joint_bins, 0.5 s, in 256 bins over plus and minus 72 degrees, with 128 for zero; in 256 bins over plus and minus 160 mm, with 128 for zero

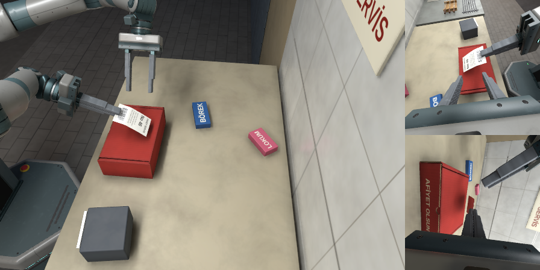R joints 112 9 -112 131 -143 100 35, 615 7 164, 93 0 -38, 38 0 93, 0. L joints 96 39 -81 86 119 -74 -42, 669 101 184, 0 -62 -79, -100 0 0, 60. Torso joints 535. Base. Camera 934 -628 815, -5 66 -75, 100 9 1

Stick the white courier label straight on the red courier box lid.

124 127 126 127 127 128 129 0 127 124 127 127 126 130 130 0 128 128 128 128
